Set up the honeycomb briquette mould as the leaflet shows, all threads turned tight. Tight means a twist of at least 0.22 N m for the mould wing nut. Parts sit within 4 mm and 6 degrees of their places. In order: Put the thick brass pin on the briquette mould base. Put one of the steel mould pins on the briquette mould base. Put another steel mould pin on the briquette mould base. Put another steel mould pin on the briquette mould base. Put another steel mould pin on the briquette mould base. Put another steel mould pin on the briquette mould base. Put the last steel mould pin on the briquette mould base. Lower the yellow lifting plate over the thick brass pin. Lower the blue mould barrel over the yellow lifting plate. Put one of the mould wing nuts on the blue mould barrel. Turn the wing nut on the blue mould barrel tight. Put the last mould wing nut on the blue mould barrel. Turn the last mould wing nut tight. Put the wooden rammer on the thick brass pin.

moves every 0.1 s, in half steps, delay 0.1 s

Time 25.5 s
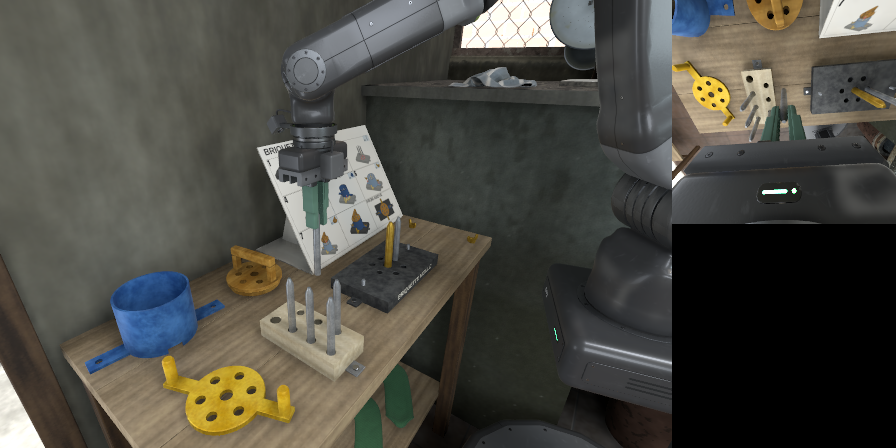C524 R489561381500600500561500579011e564452363

R571504582
R571504582
R569506583
R569504583
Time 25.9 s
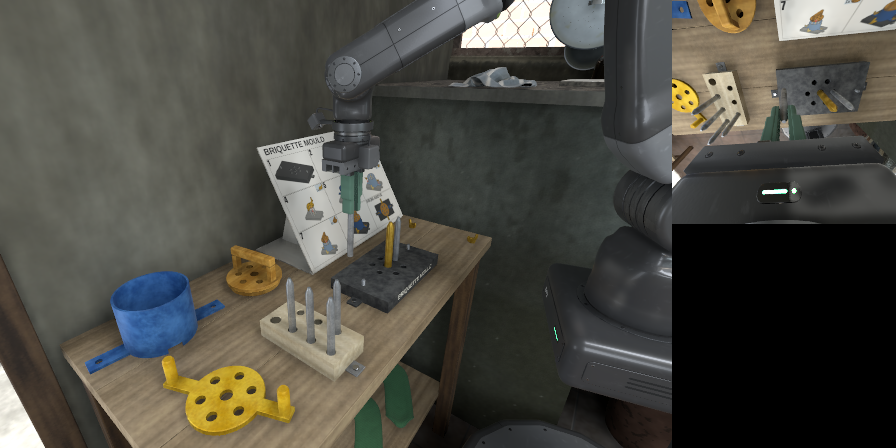C524 R504563399500600500561500579011e572448370

R563510575
R553518562
R536530543
R520542522
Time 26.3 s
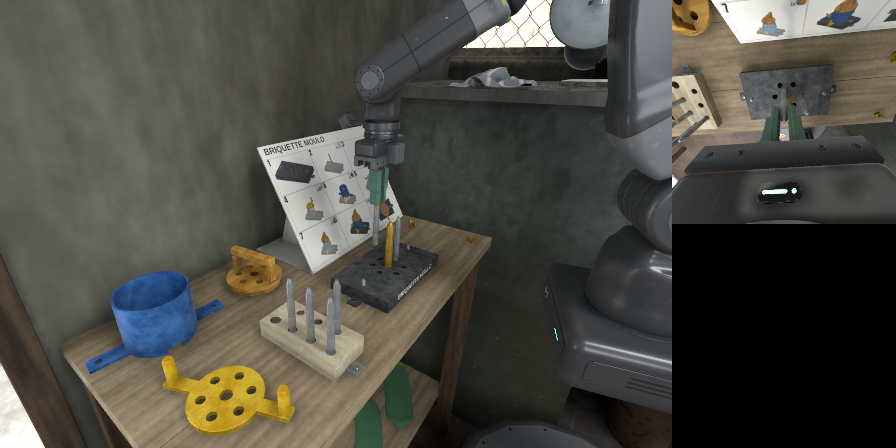C524 R518566416500600500561500579011e576447377

R509542508
R504530502
R502514499
hold
